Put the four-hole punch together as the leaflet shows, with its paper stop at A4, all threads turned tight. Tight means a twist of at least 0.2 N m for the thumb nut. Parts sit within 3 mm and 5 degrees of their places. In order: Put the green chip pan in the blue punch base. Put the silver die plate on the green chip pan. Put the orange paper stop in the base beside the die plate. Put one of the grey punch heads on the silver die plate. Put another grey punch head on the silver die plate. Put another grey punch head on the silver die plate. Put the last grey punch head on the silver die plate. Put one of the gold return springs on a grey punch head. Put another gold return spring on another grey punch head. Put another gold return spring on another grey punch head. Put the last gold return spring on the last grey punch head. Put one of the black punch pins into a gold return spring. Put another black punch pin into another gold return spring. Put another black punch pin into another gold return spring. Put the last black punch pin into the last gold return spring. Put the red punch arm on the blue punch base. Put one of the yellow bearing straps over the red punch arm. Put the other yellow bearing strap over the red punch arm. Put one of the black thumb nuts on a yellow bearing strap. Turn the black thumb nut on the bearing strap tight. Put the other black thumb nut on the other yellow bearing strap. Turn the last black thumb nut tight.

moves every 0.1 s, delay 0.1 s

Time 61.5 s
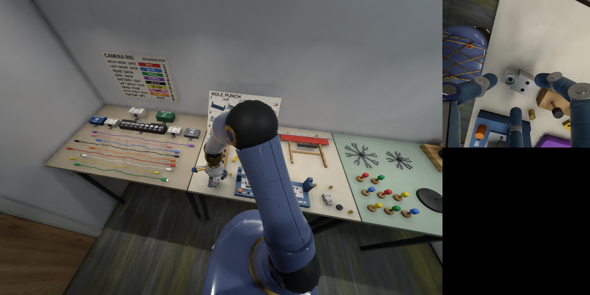C553 R490685341500600500534500594057t500463646i532518646m468518646e512552303

R501518499
R501516500
R500511500
R500506500
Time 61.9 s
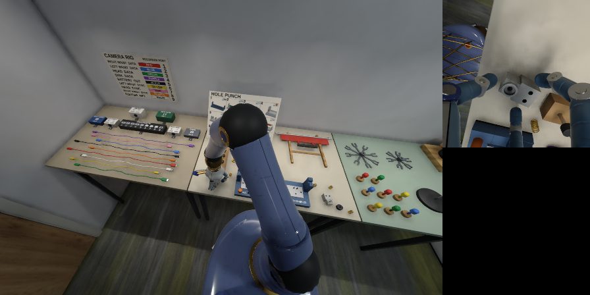C553 R491691341500600500534500594057t500463646i532518646m468518646e510556306

hold
R500501500
hold
hold
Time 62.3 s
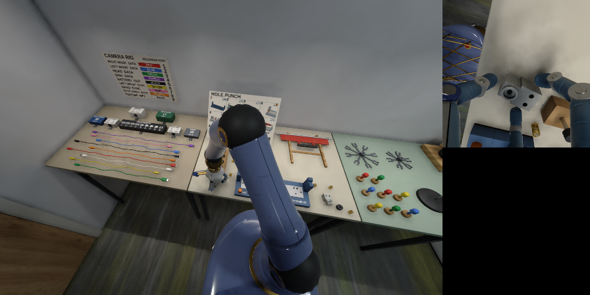C553 R490691341500600500534500594057t500463646i531518646m468518646e509556307

Rt500502500i498499500m502499500
Rt500504500i496498500m504498500
Rt500504500
Rt500504500i496498500m504498500
Rt500504500i496498500m504498500
Rt500504500i496498500m504498500
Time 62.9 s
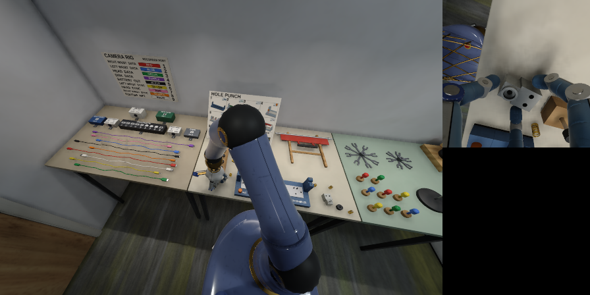C553 R490691341500600500534500594047t500468646i527516646m472515646e509556307

Rt500504500i496498500m504498500
Rt500504500i496498500m504498500
Rt500499500i496498500m504498500
Ri499499500m504498500
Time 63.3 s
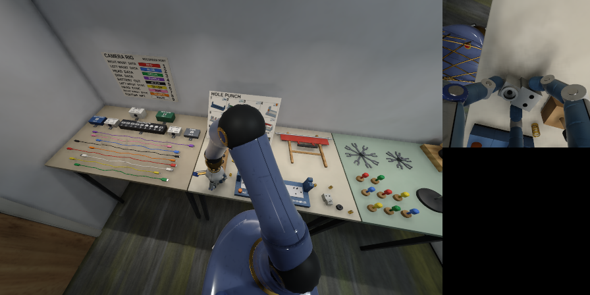C553 R490691341500600500534500594039t500471646i523513647m477513647e509556307

Rt500503499i498498499m502499499
Rt500507498i493496497m506497497
Rt500509498i490495496m509495496
Rt500506498i492496497m507496497
Rm508496497
hold
Ri492496497
hold
Rt500506499i491496497m509496497
R500498500
R500493500t500506498
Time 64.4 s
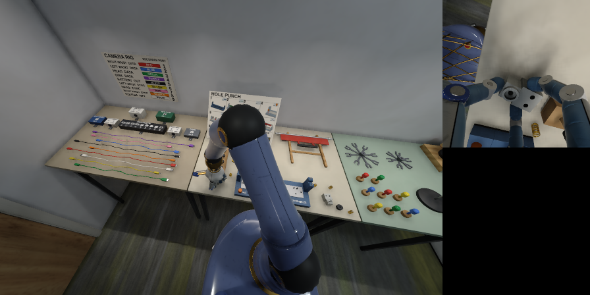C553 R490691341500600500534500594035t500474646i522512646m478512646e509556307

R501485500i490496496
R506472499500499500500m510496496
R512459498t500506498i489495496m511496496
R525452496500498500500
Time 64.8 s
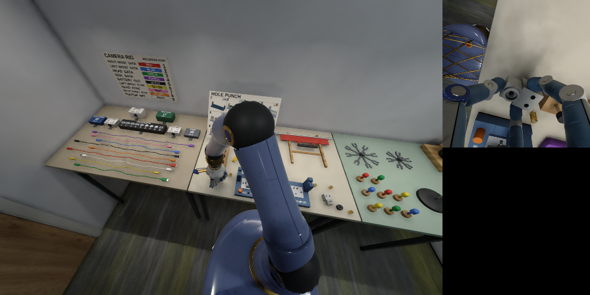C553 R493680341500600500533500594034t500475646i522513646m478512646e514549301

R538451495499497500500
R549460494499496500500i489495495
R556473493499496500500
R558487493499495499500
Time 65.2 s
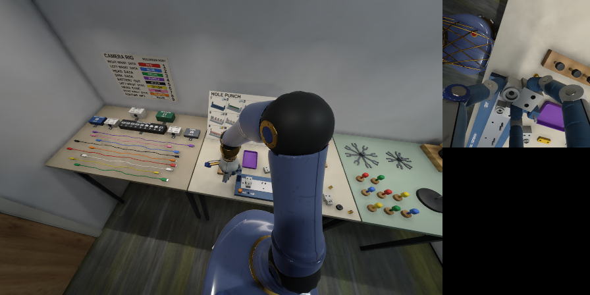C553 R515663338499600500527500596034t500475646i522512646m478512646e529538289

R559499493499495499500
R559512493499495499500
R558521493499495499500
R554527494500496499500i488496496
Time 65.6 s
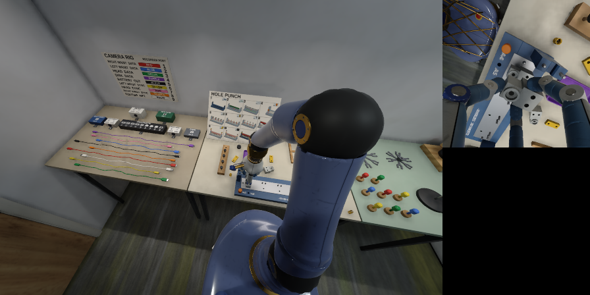C553 R537667336499600499520501598034t500475646i522512646m478512646e539537290

R547528494500496500500
R534522495
R522513497500498499500
R510506498
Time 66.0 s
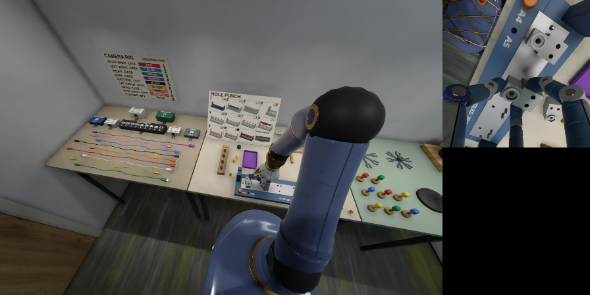C553 R552677334499600499516501599034t500475646i521513646m478512646e547541297

Ri488496495m512496495
hold
hold
R500501500501501500500
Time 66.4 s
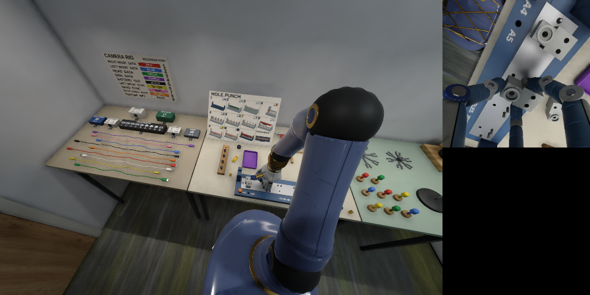C553 R553677334500600499516501599034t500475646i521513646m478513646e547542298

R500504500502501499500
R500506500502500499500
R500506500502500500500
R500505500
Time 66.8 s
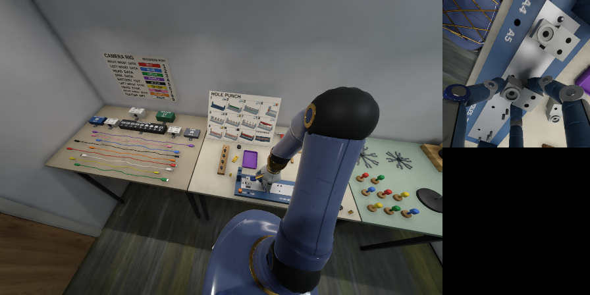C553 R553680334500600502517498599034t500475646i521513646m478513646e547543299

R500505500
R500505500
R500506500
R500506500m513497495
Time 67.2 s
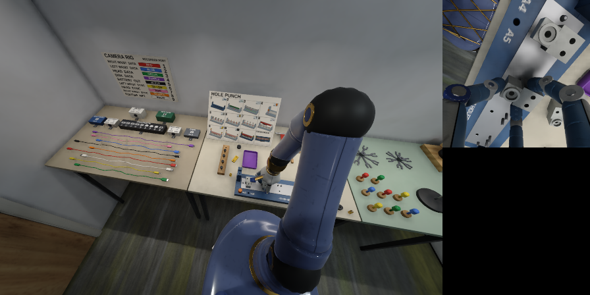C553 R553683334500600502517498599034t500475646i521513646m478512646e548544301

R500505500
R500503500
R500502500
hold
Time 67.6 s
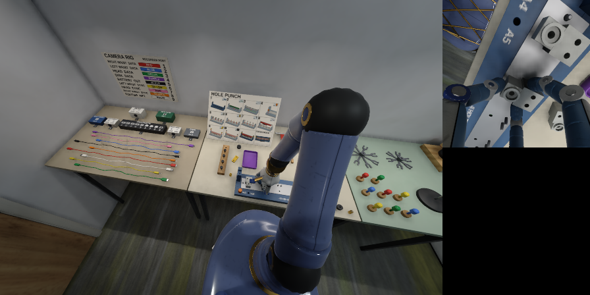C553 R553684334500600502517498599034t500475646i522513646m479513646e548545303

Ri488497495m511498496
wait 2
R500500500500499500500t500502499i494498498m506499498
Rt500499500i500499500m500499500
Ri501500500m499500500
Rt500498500i501501500m499501500
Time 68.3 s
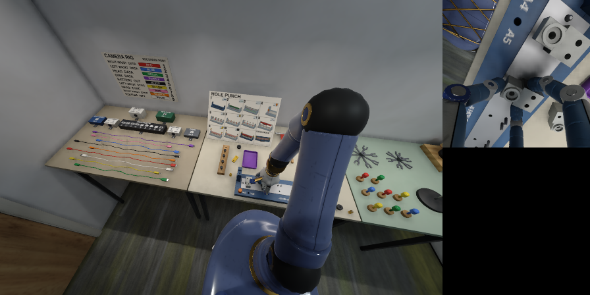C553 R553684334500600502516498599038t500473646i523514646m476513646e548545303

Rt500498500i502501500m499502500
Rt500497500i502502500m498502500
Rt500493500i506504500m494504500
hold
hold
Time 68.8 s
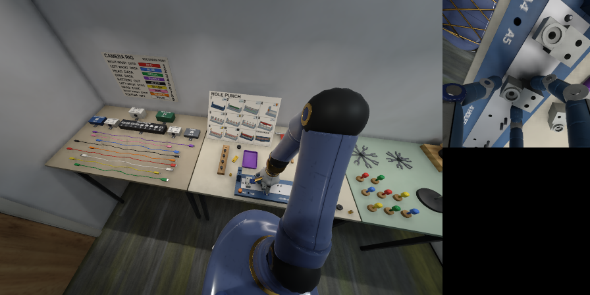C553 R553684334500600502516498599049t500467646i528517646m472517646e548545303

R500492500t500498500i503501500m497501500
R500483500t500497500i503501500m497501500
R501478501500499500500i502501500m498501500
R502479504499496500500
